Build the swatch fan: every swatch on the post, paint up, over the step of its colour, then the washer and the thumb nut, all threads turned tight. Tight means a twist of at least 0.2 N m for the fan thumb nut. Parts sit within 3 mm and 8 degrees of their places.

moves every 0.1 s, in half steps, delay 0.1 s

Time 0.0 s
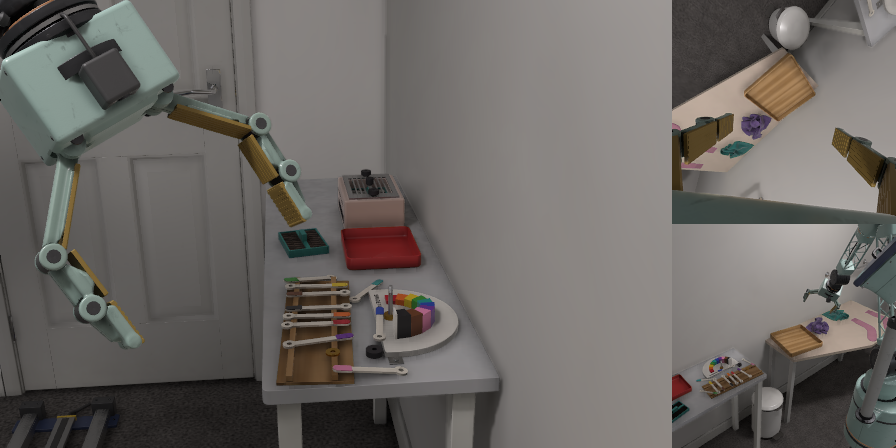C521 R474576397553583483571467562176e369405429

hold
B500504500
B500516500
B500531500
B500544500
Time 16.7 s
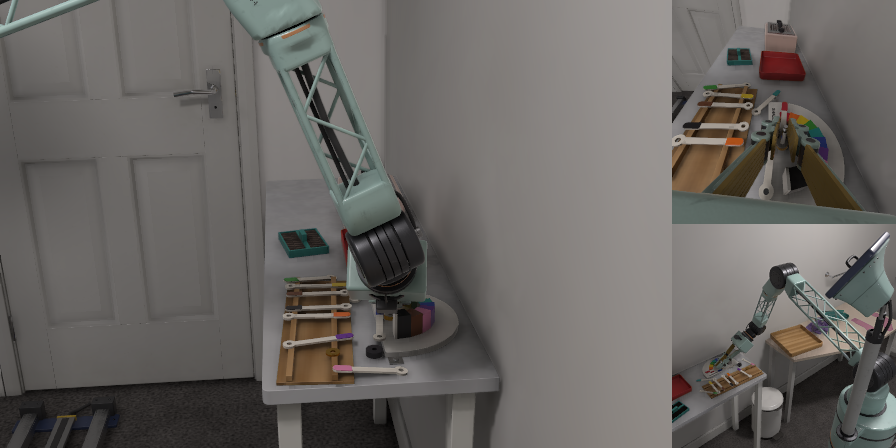C521 R521656554508560579599500490017e461500485

R498480480
R497462462
R495450450500502500500
R490444448500508500500
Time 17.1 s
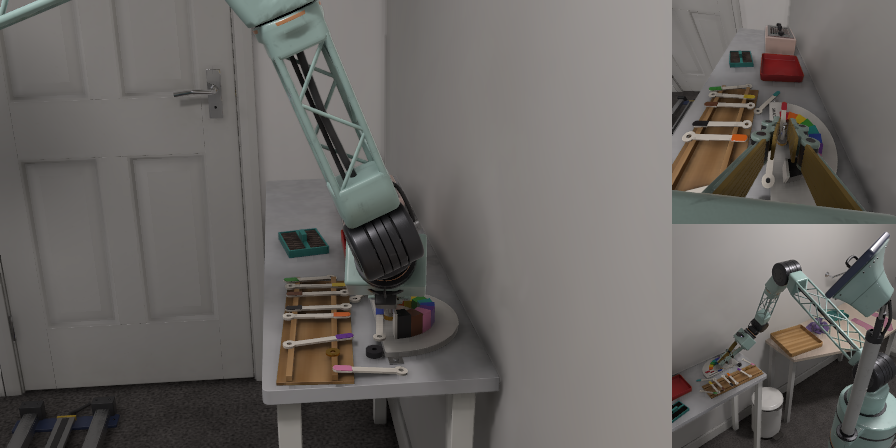C521 R521651548509560579599500489017e460496482

R481450457500512500500
R475466476502520501500
R471482492502528501500
R464496502500534500500
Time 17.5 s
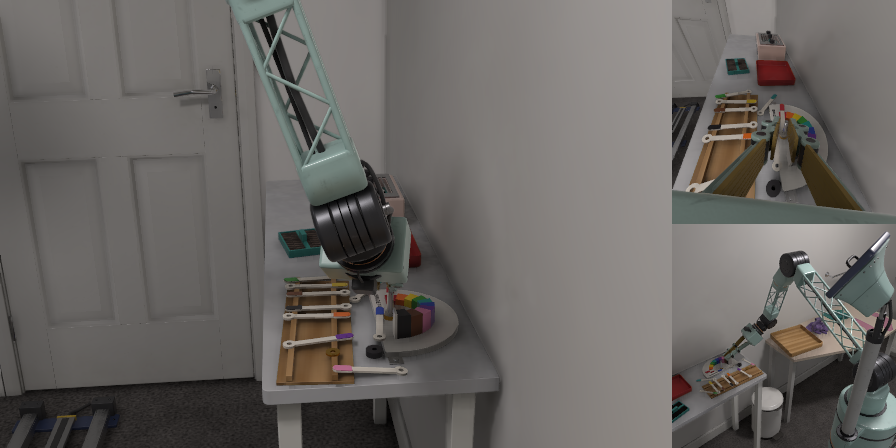C521 R517641540519560578597500476017e454484476

R462502508499536502500
R461506509499536502500
R462508512499536502500
R461510514499536502500
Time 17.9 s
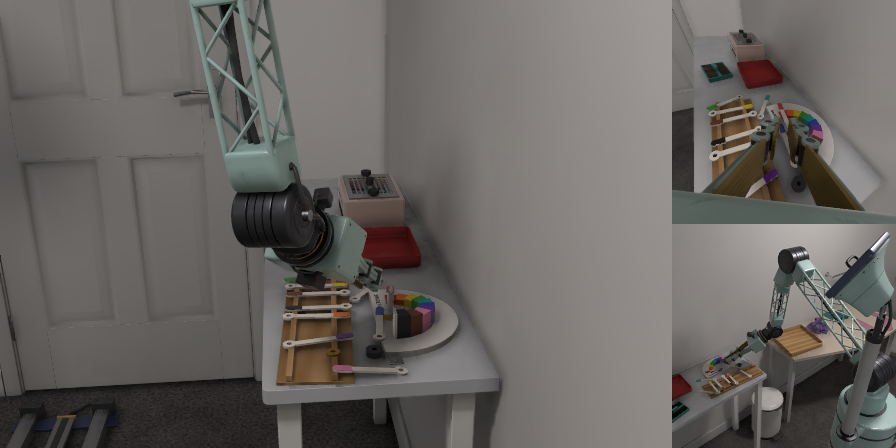C521 R509642542540559570587500451017e450476481

R462512512499536502500
R465512511499536502500
R464510513500536500500
R464512513500538500500
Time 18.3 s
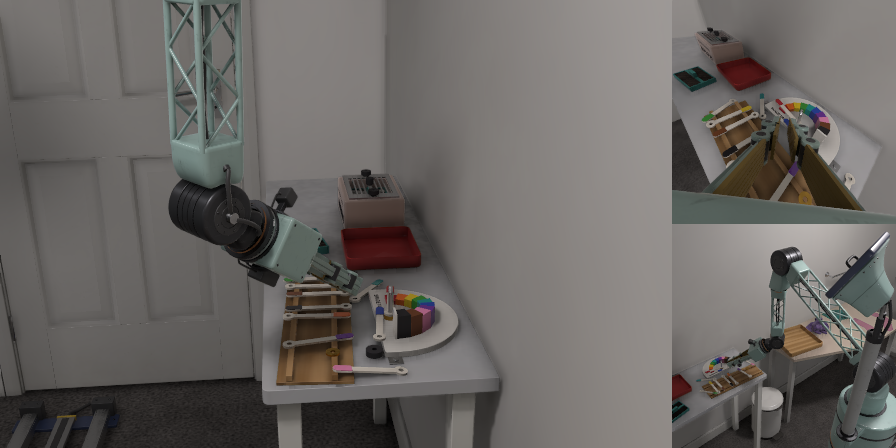C521 R500644544557560557570501429017e449475494

R466514514500538500500
R466514514498538499500
R466516514498540499500
R466516514498540499500
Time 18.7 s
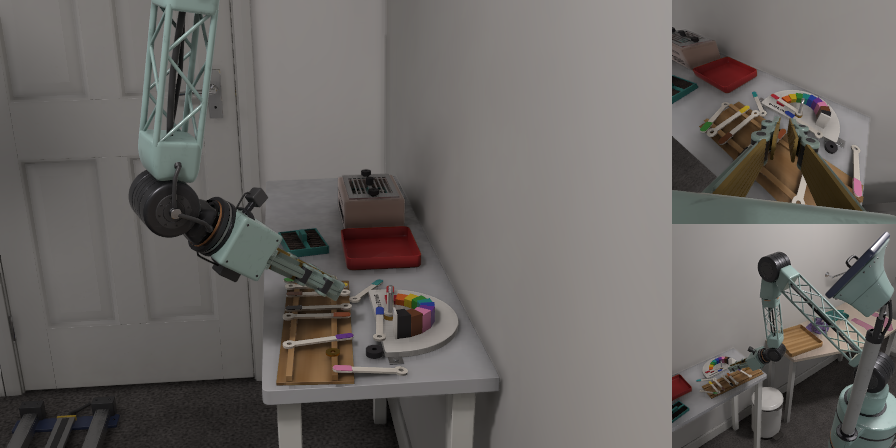C521 R492647546569560539549501413017e447478513

R468516513498540499500
R468518514498540499500
R470518515496540498500
R472520514496538498500
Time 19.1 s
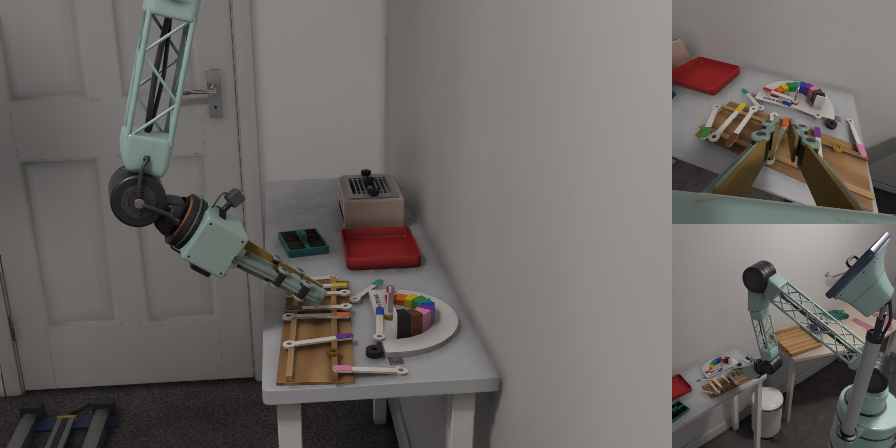C521 R485650548577560519523501403017e441482538

R477518512498534499500
R484516511498526499500
R492512509498518499500
hold
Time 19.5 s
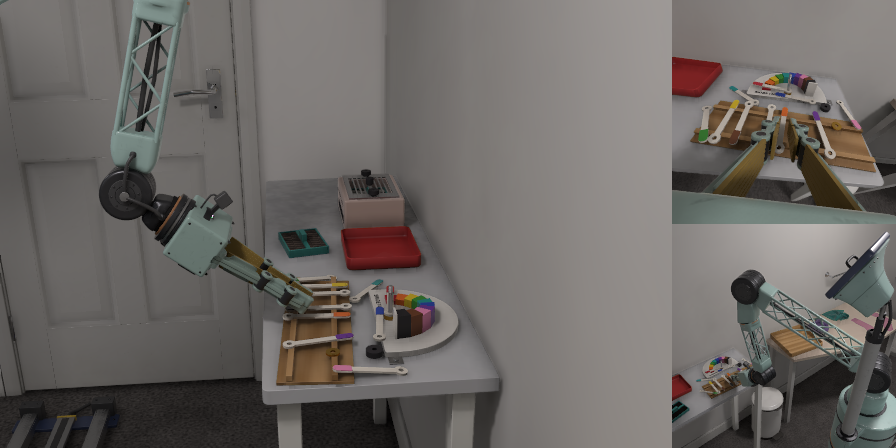C521 R480654550580560502503500400017e432486559

hold
hold
hold
hold
